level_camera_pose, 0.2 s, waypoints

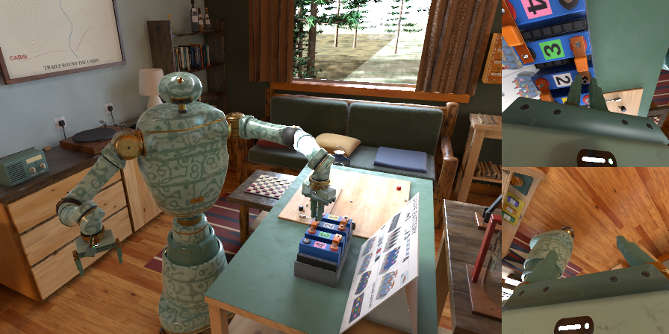R -518 755 889, -5 100 8, -87 0 -49, 110. L 219 650 1008, -1 100 1, -66 -1 75, 15. Base. Camera 802, -1 41 91, 100 2 0
R370689472495600508413500451110 L555663502499600501434499575015 B500500500

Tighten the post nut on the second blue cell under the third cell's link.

R370689472495599509413500451110 L555664502499600501433499574000 B500500501
